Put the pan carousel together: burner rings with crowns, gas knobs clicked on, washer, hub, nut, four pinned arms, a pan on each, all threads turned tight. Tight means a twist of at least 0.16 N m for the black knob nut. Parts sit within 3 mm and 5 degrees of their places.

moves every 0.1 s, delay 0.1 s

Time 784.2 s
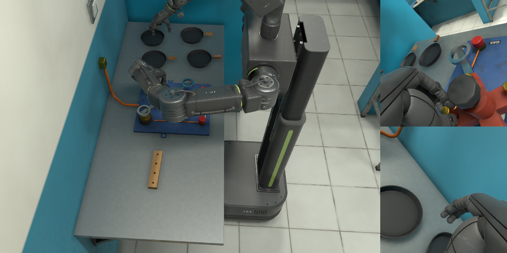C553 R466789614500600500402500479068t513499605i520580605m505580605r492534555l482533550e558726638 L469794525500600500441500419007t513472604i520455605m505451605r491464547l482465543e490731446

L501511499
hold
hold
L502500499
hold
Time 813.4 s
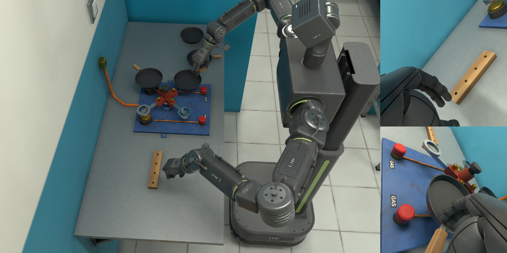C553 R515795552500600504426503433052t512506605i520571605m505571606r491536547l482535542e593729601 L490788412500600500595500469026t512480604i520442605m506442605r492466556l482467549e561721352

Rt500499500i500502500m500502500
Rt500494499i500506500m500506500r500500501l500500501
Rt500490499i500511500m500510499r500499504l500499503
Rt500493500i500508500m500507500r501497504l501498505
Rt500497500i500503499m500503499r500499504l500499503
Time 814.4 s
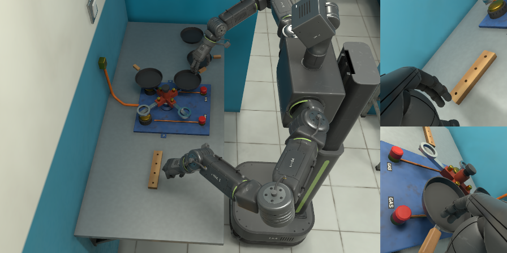C553 R515790554500600504425503434069t512498604i520580605m505580605r492534553l482532548e595728602 L490788412500600500595500469026t512480604i520442605m506442605r492466556l482467549e561721352

R506497547500510499500l500500501
R507505555500512499500e524503499
R508509559500513499500r500500501e523504498
R508510560500513499500e519504498
R507510560500513499500e514502498
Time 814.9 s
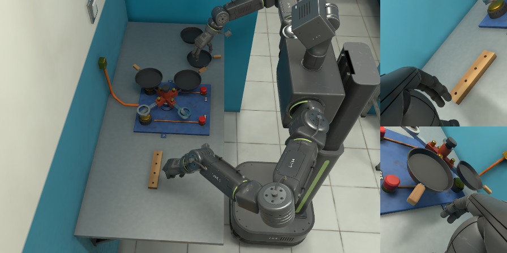C553 R518791576502600503415504447069t512499604i520580605m505580605r492534555l482532550e606729602 L490789412500600500595500469026t512480604i520442605m506442605r492466556l482467549e561721352

R507511560501513499500e510502499
R508511560501513499500
R508511560501513499500
R508510560500513499500
R508510559500513500500
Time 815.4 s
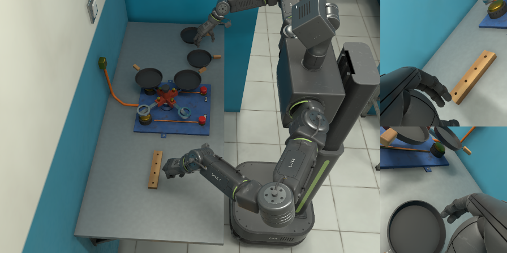C553 R521796603505600502406505465069t512499604i520580605m505580605r492534555l482532550e610730602 L490788412500600500595500469026t512480604i520442605m506442605r492466556l482467549e561721352

R508510559500513500500
R507511559501513499500
R507511559501513499500
R507510557501513499500
R506508548500511499500
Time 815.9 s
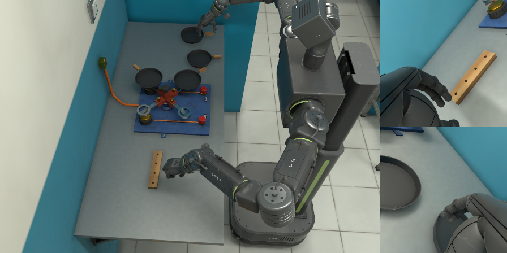C553 R524801630506600500401506485068t512499604i520580605m505580605r492534555l482532550e605730602 L490788412500600500595500469026t512480604i520442605m506442605r492466556l482467549e561721352

R505506537500508499500
R502503521501505500500
R501501508
hold
R501499499
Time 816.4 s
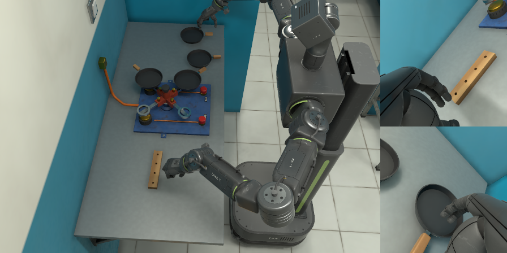C553 R525803643507600500400507494068t512499604i520580605m505580605r492534555l482532550e598730602 L490788413500600500595500469026t512480604i520442605m506442605r492466556l482467549e561721352

hold
R501501499
R501508498
R501515497
R501520497
R501521497
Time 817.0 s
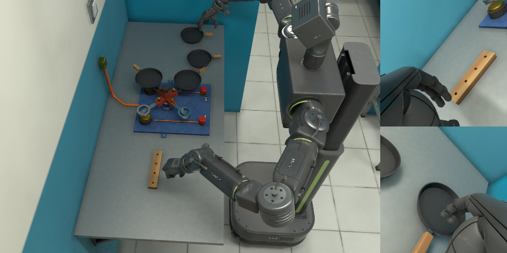C553 R526806642507600500400507495068t512499604i520580605m505580605r492534555l482532550e597731602 L490788412500600500595500469026t512480604i520442605m506442605r492466556l482467549e561721352

R501519498
R501515498
R501508499
R501503499
hold
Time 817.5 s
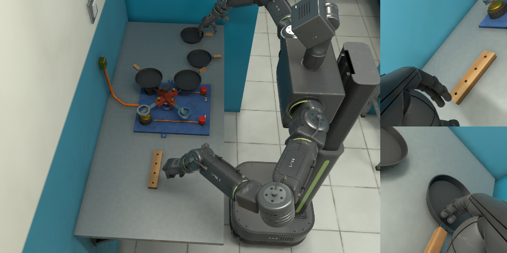C553 R526814642507600500400507495068t512499604i520580605m505580605r492534555l482532550e593733601 L490788413500600500595500469026t512480604i520442605m506442605r492466556l482467549e561721352

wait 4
R500498499
hold
hold
hold
R501499499t500504500i500497500m501496500
Rt500510500i500492500m501491500
Rt500513500i500489500m500488500
Rt500513500i500489500m500488500
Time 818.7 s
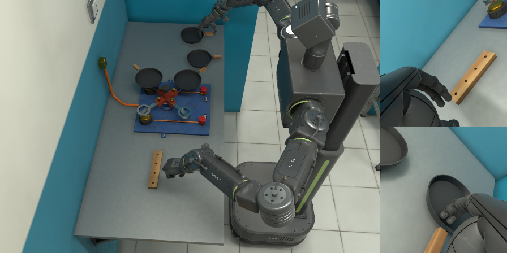C553 R525814642507600500400507495062t512502604i520576605m505576605r492534555l482532550e593733601 L490788412500600500595500469026t512480604i520442605m506442605r492466556l482467549e561721352

Rt500501500i500497500m500496500
Rt501515499i500495500m500495499r500500499l500501499
Rt502530494i499489499m499489497r500500497l501501498
Rt503539490i499483498m499484496
R500496498m499483496l501500498
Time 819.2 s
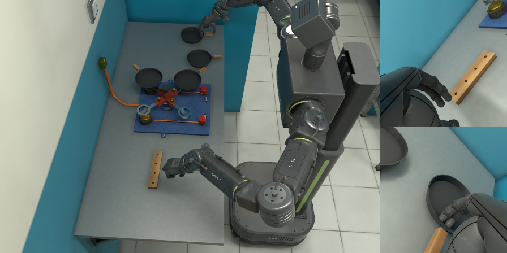C553 R526814642507600500400507495049t512509604i520571606m505571605r492534553l482533548e593733601 L490788413500600500595500469026t512480604i520442605m506442605r492466556l482467549e561721352

R499486496500501499500t504538489i499480497m499480495r500500498l500500498
R496476490500502499500r500500498
R488474476500505500500r500500498l500500498
R481477461500508500500
R475480449500510501500m500480495r500500498l500501498
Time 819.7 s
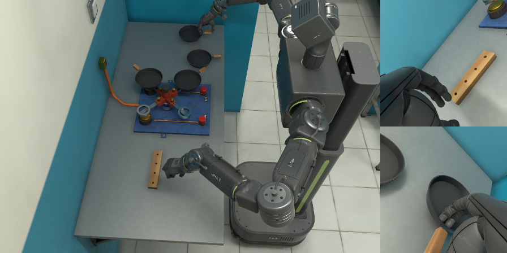C553 R523807637508600500400508498048t513510605i520571606m505570605r492534551l482533546e597731602 L490788413500600500595500469026t512480604i520442605m506442605r492466556l482467549e561721352

R473482443500511501500
R474482439500512501500
R476483438500512501500t503538488r500501498l500501499
R478482437500513501500
R480483437500513501500
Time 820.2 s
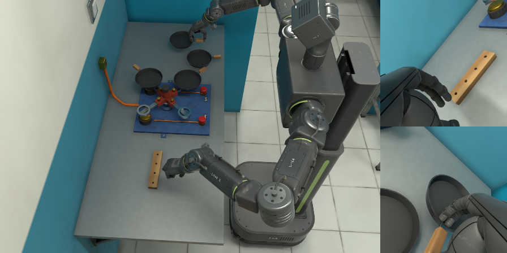C553 R511800611508600499402508516048t513510605i520571606m506570605r492535548l482535544e601729602 L490788412500600500595500469026t512480604i520442605m506442605r492466556l482467549e561721352

R483483436500513501500
R486483435500513501500
R488482435500513501500r500501499e471496498
R491483434499513501500e466495496
R493483434499513501500e462494494
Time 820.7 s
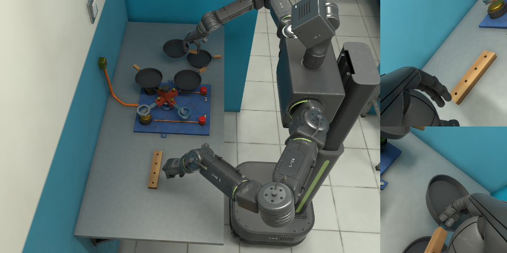C553 R504793582507600498407507535048t512510604i520571606m506571605r492535547l482535543e593729601 L490788412500600500595500469026t512480604i520442605m506442605r492466556l482467549e561721352

R496483434500513500500e458495491
R499483434500512500500e453495488
R501484433500512500500e450489482
R504484432499512501500e444474474
R506485432499512500500e439453463
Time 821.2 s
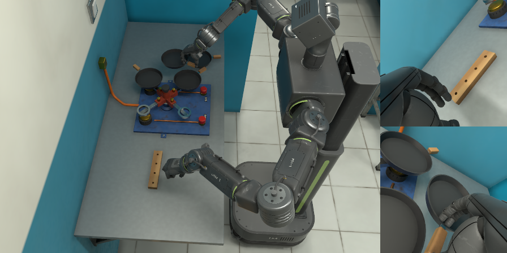C553 R503786552506600496415507552048t512510604i520571606m506571605r492536547l482535543e574726597 L490788412500600500595500469026t512480604i520442605m506442605r492466556l482467549e561721352

R509484435500513500500e440440452
R512484436501513500500e444437441
R515485437501513500500e451443433
R516486439500512500500e461451430
R515488447500510500500e472460435
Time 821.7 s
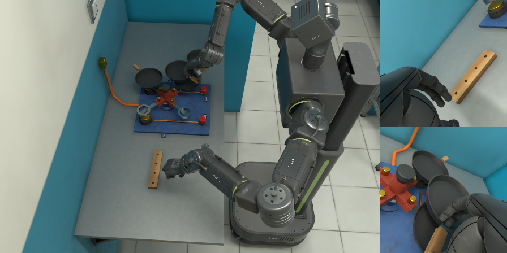C553 R507780523505600496427507568048t512510604i520571606m506571605r492536547l482535543e549703575 L490789412500600500595500469026t512480604i520442605m506442605r492466556l482467549e561721352

R513491459500508500500e483467445
R509494476e492479465
Re498489484
hold
hold
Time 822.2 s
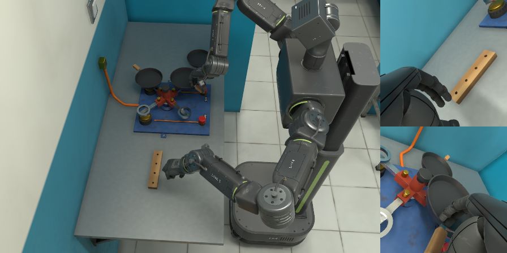C553 R511777509504600495433506574048t512510604i520571606m506571605r492536547l482535543e541690554 L490789412500600501595500469026t512480604i520442605m506442605r492466556l482467549e561721352

hold
R501499500
hold
hold
R501500501
hold
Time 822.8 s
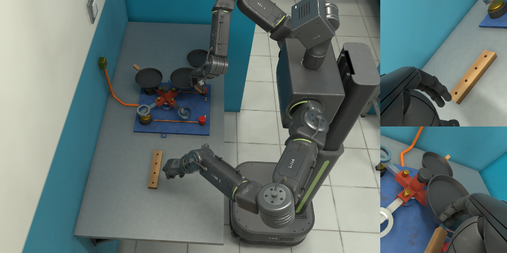C553 R511777509505600495433507574048t512510604i520571606m506571605r492536547l482535543e541690554 L490789412500600501595500469026t512480604i520442605m506442605r492466556l482467549e561721352

Rt505537489m498479494
hold
hold
B499501500
B494509500
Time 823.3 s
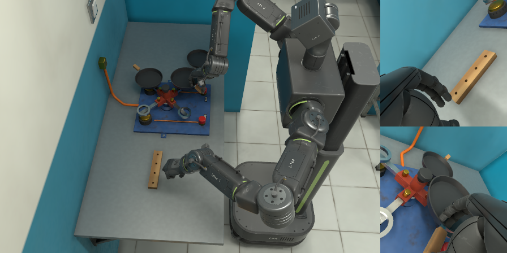C553 R511777509505600495433507574048t514510605i520571606m505570605r492536547l482535543e541690554 L490789412500600500595500469026t512480604i520442605m506442605r492466556l482467549e561721352

B485522500
Rt502538488 B478532500
B476534500
B480529500
B489517500
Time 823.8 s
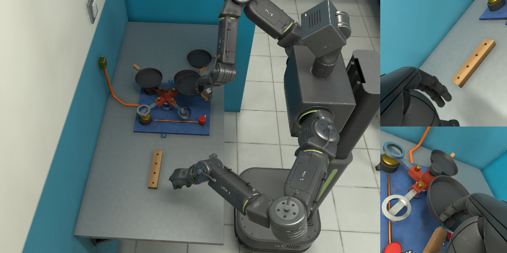C553 R519777496505600495433507574048t514510605i520571606m505570605r492536547l482535543e549690542 L498788400500600501595500469026t512480604i520442605m506442605r492466556l482467549e569721339

hold
Rt501538488m500480494
hold
hold
R505496495
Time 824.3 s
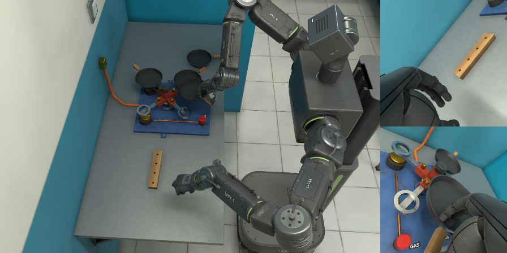C553 R520778494505600494433508574048t512510605i520571606m506570605r492536547l482535543e552690538 L499789397501600500595499469026t512480604i520442605m506442605r492466556l482467549e570721336

hold
hold
hold
hold
hold
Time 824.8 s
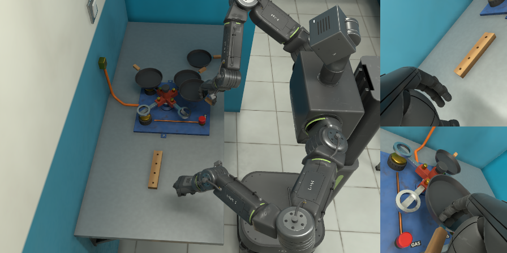C553 R521777492505600495433507574048t512510604i520571606m506571605r492536547l482535543e551690538 L500789396500600501595500469026t512480604i520442605m506442605r492466556l482467549e571721335

hold
R501500499
R496506492501500501500e493499484
R489513484t505538489e488498468
R483519475502501502500e483501454
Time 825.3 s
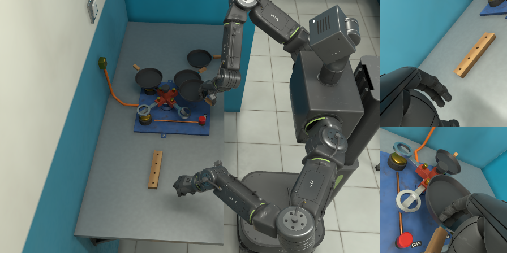C553 R520778492505600495433507574048t512510604i520571606m506571605r492536547l482535543e551690536 L500788396500600500595500469026t512480604i520442605m506442605r492466556l482467549e571721335

R480522470503501503500e481510452
R481522470503501503500e482517457
R484520474e485519466
R490517484501500502500
R496514494
